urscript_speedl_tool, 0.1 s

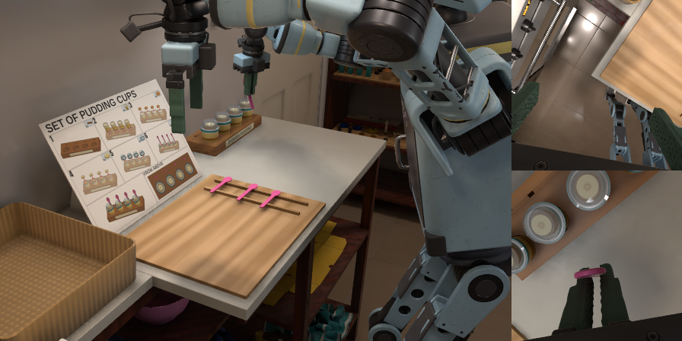R -8 524 1696, -6 100 7, 78 0 62, 9. L -105 305 857, 0 100 0, 13 0 99, 110. Base. Camera 1560, 1 43 90, 100 -2 0

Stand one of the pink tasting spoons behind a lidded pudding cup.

speedl(in_tool([0.192, 0.088, 0.012, 0.14, 0.50, -0.55]), a=5) # right
rq_move(255) # right
speedl(in_tool([0.000, 0.000, 0.000, 0.00, 0.00, 0.00]), a=5) # left
rq_move(0) # left
set_base([0.000, 0.000, 0.00])
